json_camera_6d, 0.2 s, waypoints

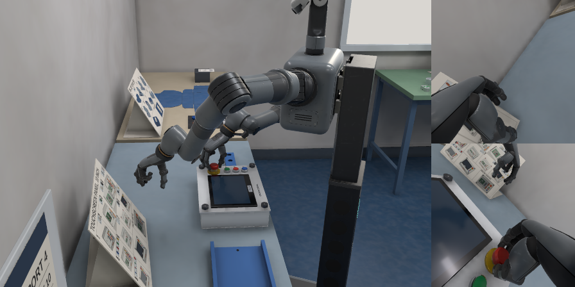R -8 89 1818, -2 91 41, -94 12 -31, 29, tips 16 22 123, 25 68 125, 6 67 125, -14 42 56. L -221 139 1590, 0 92 40, 94 14 -32, 57, tips 16 -10 124, 27 -83 125, 6 -83 125, -13 -40 66. Base. Camera 928, 1 -91 -41
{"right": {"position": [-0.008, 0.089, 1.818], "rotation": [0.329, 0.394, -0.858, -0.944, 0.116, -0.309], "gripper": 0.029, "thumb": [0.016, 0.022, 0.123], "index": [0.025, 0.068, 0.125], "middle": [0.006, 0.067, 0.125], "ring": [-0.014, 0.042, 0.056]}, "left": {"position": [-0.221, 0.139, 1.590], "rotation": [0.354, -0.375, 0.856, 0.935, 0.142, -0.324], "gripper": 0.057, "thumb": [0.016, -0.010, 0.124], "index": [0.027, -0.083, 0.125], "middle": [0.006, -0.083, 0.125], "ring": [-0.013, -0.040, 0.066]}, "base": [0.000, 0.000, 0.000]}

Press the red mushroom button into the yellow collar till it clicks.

{"right": {"position": [-0.007, 0.089, 1.821], "rotation": [0.329, 0.396, -0.858, -0.944, 0.118, -0.307], "gripper": 0.027, "thumb": [0.016, 0.021, 0.123], "index": [0.025, 0.069, 0.125], "middle": [0.006, 0.068, 0.125], "ring": [-0.013, 0.041, 0.057]}, "left": {"position": [-0.221, 0.138, 1.591], "rotation": [0.358, -0.373, 0.856, 0.934, 0.145, -0.327], "gripper": 0.057, "thumb": [0.016, -0.010, 0.124], "index": [0.026, -0.084, 0.125], "middle": [0.006, -0.084, 0.125], "ring": [-0.013, -0.040, 0.066]}, "base": [0.000, 0.000, 0.000]}
